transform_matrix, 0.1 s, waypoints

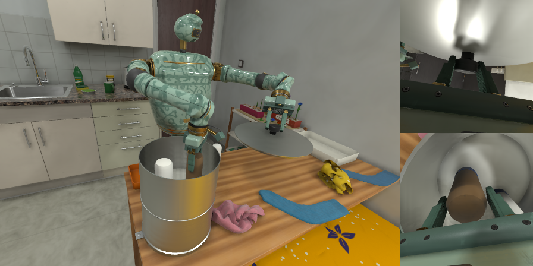R 582 -172 1171, -1 -1 -100, 71 -71 0, 71. L 660 113 1307, 50 -55 -67, 75 67 2, 39. Base. Camera 1084 -448 1554, -79 45 -42, 46 88 8
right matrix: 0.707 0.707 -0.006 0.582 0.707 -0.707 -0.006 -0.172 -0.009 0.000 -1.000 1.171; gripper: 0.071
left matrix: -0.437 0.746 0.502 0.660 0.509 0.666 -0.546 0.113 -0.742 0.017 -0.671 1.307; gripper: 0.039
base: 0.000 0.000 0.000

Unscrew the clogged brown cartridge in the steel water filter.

right matrix: 0.990 0.143 -0.005 0.583 0.143 -0.990 -0.005 -0.172 -0.005 0.004 -1.000 1.170
left matrix: -0.431 0.743 0.511 0.659 0.508 0.668 -0.543 0.113 -0.746 0.026 -0.666 1.308; gripper: 0.029
